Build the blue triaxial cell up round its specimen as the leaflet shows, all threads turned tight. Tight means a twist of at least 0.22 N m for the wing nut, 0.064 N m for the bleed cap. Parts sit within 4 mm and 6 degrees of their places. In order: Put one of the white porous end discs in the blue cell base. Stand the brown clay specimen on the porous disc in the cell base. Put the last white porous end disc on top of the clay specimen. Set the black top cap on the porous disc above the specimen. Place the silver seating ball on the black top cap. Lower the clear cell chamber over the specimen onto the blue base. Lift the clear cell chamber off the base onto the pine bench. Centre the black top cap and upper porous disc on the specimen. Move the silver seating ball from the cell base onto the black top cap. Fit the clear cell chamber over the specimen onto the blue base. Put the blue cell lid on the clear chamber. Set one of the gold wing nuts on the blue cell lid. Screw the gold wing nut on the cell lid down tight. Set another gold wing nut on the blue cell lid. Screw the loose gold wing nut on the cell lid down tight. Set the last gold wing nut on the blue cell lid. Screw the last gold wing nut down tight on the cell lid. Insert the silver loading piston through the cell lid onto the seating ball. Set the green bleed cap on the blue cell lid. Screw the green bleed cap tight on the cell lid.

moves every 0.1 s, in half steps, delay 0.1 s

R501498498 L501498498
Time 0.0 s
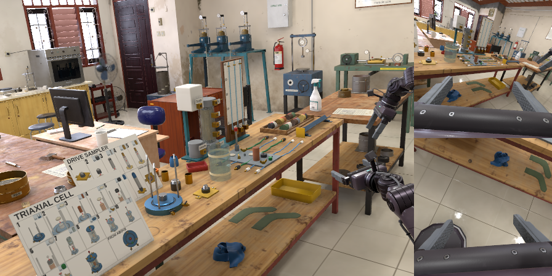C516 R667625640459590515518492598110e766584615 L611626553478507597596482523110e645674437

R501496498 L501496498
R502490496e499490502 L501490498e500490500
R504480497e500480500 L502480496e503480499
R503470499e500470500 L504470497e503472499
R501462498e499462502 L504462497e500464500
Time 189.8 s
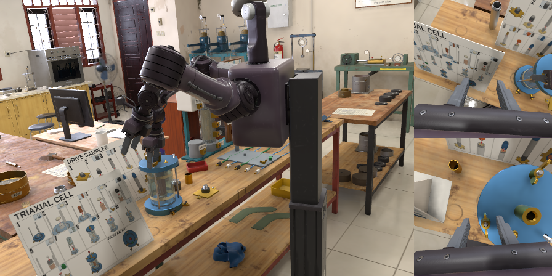C516 R434633615491600503531500595048e492544662 L424599563454587519539500592050e473522479

R521498487494484481500
R536498481498470495500
R537498479500466500500
R528498474500464500500
R514500474500464500500
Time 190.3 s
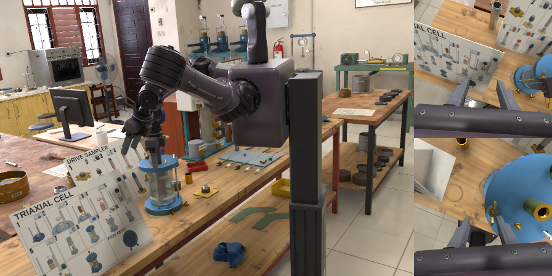C516 R440633610500600500506500600048e491543659 L424599563454586519539500592050e473522479

R502500476500464500500
R490500476500464500500
R481498480500464500500
R477498492500464500500
R475498500499464502500
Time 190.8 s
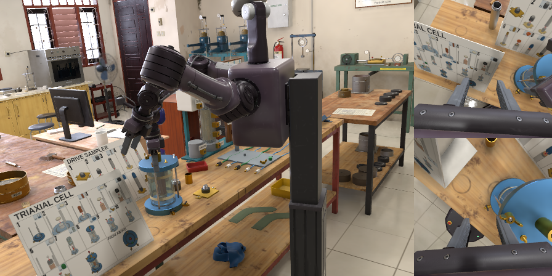C516 R436633604500600500468500595048e489541652 L424599563454587519539500592050e473522479

R478498511499464502500
R484498521500464500500
R495498529500464500500
R504500534499464502500
R513500539500464500500
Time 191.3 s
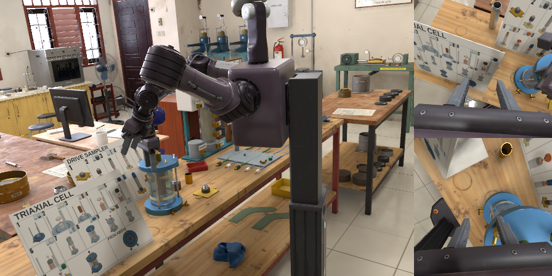C516 R433633609500600500441500580047e490539653 L424599563454587519539500592050e473522479

R523498542500464500500e514480528
R532498538500464500500e517478532
R539500533500464500500e518480533
R542500523500464500500
R539498512500466500500
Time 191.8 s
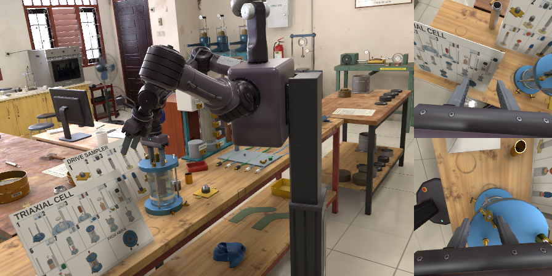C516 R441634618500600500416500555048e495533662 L424599563454587519539500592050e473522479

R535498499500472500500
R528500486500478500500
R518500471501486498500
R510500462
R495498459
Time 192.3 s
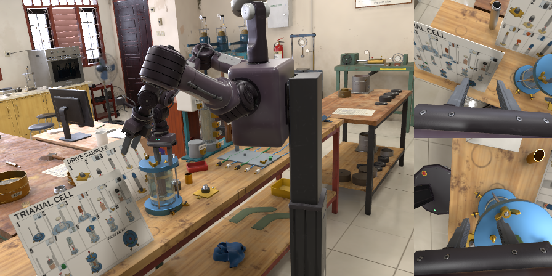C516 R446634613500600501408500540048e495532661 L424599563454587519539500592050e473522479

R481498460
R471498470
R467498486
R469500506
R475500521
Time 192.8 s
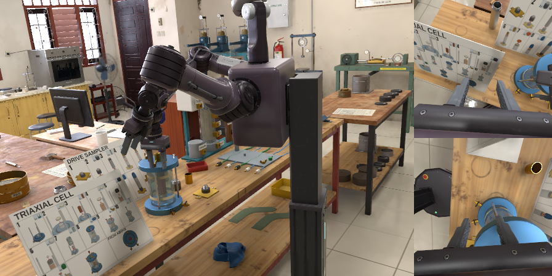C516 R439634608501600500408501540047e491534653 L424599562454587519539500592050e473522479

R483498534
R496498541
R511498542
R523500540
R533500532
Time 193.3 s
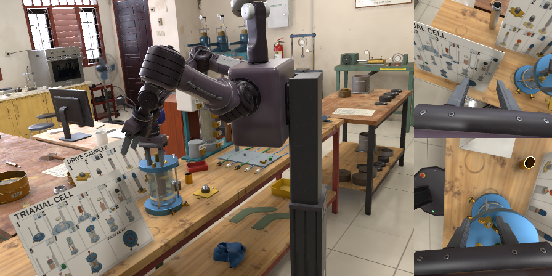C516 R439634618500600500408500539048e494533659 L424599563454587519539500592050e473522479

R539498517
R538498498
R532498483
R524498470
R512500461
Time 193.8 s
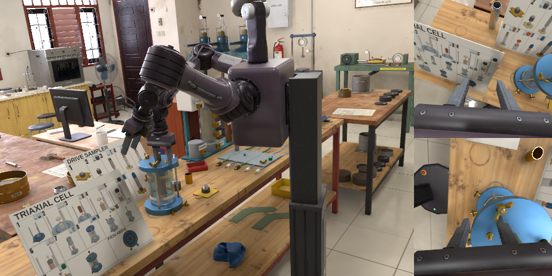C516 R446634616500600500408500540048e495532662 L424599563454587519539500592050e473522479

R498500458
R484498459
R473498469
R467500484
R469500503
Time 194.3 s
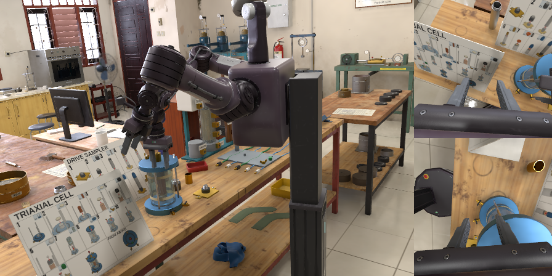C516 R441634608501600500408500540048e492534654 L424599563454587519539500592050e473522479

R472498517499500502500
R480498532
R493498542
R508498543
R521498541
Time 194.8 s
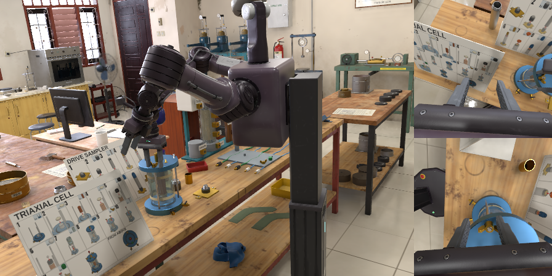C516 R437634615500600500408500539048e492534657 L424599563454587519539500592050e473522479

R532500533
R540500519
R538498501
R535498487
R524498472
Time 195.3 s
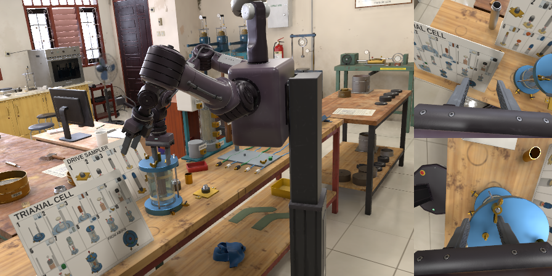C516 R445634618500600500408500540048e496532664 L424599563454587519539500592050e473522479

R514498462
R501500457
R488500459
R475498466
R468498480
